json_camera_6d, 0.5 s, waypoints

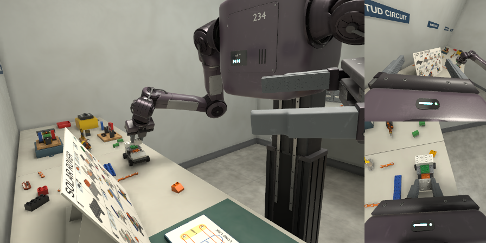R -200 77 1013, -27 61 75, 88 -16 45, 30. L 93 -24 246, -91 2 41, 37 -40 84, 110. Base. Camera 1233, -6 -97 -25
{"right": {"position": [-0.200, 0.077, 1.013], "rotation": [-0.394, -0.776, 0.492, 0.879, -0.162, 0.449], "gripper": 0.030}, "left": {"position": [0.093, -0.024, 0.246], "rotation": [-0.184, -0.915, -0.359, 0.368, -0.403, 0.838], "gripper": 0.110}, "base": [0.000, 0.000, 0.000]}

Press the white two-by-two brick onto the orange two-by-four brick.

{"right": {"position": [-0.200, 0.082, 1.014], "rotation": [-0.395, -0.775, 0.494, 0.879, -0.164, 0.447], "gripper": 0.000}, "left": {"position": [0.093, -0.024, 0.247], "rotation": [-0.184, -0.915, -0.358, 0.368, -0.402, 0.838], "gripper": 0.110}, "base": [0.000, 0.000, 0.000]}
